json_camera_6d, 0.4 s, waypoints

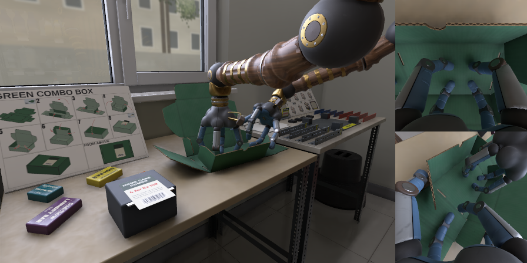R 209 25 876, -63 74 -24, -59 -25 77, 195, tips 0 -110 178, 1 0 173, -2 108 180, -40 0 179. L 80 84 793, 1 97 25, -24 25 -94, 55, tips 0 38 178, 38 1 178, 0 -37 178, -37 1 178. Base. Camera 1067, -1 -97 -26
{"right": {"position": [0.209, 0.025, 0.876], "rotation": [-0.509, -0.629, -0.588, -0.587, -0.246, 0.771], "gripper": 0.195, "thumb": [0.000, -0.110, 0.178], "index": [0.001, 0.000, 0.173], "middle": [-0.002, 0.108, 0.180], "ring": [-0.040, 0.000, 0.179]}, "left": {"position": [0.080, 0.084, 0.793], "rotation": [0.971, 0.047, -0.235, -0.239, 0.249, -0.939], "gripper": 0.055, "thumb": [0.000, 0.038, 0.178], "index": [0.038, 0.001, 0.178], "middle": [0.000, -0.037, 0.178], "ring": [-0.037, 0.001, 0.178]}, "base": [0.000, 0.000, 0.000]}

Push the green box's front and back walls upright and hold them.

{"right": {"position": [0.212, 0.028, 0.860], "rotation": [-0.519, -0.630, -0.578, -0.559, -0.262, 0.787], "gripper": 0.193, "thumb": [0.000, -0.104, 0.178], "index": [0.001, 0.000, 0.173], "middle": [0.001, 0.109, 0.180], "ring": [-0.040, 0.000, 0.179]}, "left": {"position": [0.081, 0.098, 0.794], "rotation": [0.971, 0.045, -0.237, -0.240, 0.249, -0.938], "gripper": 0.056, "thumb": [0.000, 0.037, 0.179], "index": [0.038, 0.000, 0.179], "middle": [0.000, -0.038, 0.179], "ring": [-0.038, 0.000, 0.179]}, "base": [0.000, 0.000, 0.000]}
